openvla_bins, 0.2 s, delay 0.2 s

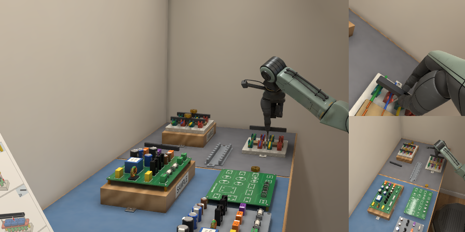R 351 36 1742, 0 97 24, 30 -23 93, 0, tips 20 42 148, 22 69 150, 8 54 76, -13 52 67. Base. Camera 1320, 2 -98 -21

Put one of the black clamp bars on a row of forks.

128 131 129 128 128 128 0 128 128 128 128 128 128 128 128 128 128 128 128 128 128 128
